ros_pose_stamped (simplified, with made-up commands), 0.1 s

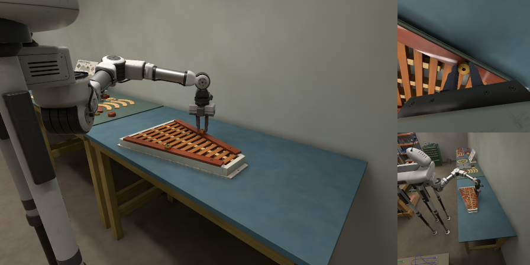R 778 -12 72, 0 0 -100, 49 -87 0, 25. Base. Camera 37 -654 468, 69 62 -39, 67 -75 -1
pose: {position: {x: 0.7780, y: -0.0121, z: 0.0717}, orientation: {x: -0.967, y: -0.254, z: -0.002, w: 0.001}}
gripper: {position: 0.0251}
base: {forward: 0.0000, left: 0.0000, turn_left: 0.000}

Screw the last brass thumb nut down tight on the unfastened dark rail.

pose: {position: {x: 0.7770, y: -0.0116, z: 0.0717}, orientation: {x: -1.000, y: 0.001, z: 0.002, w: 0.003}}
gripper: {position: 0.0000}
base: {forward: 0.0000, left: 0.0001, turn_left: 0.000}
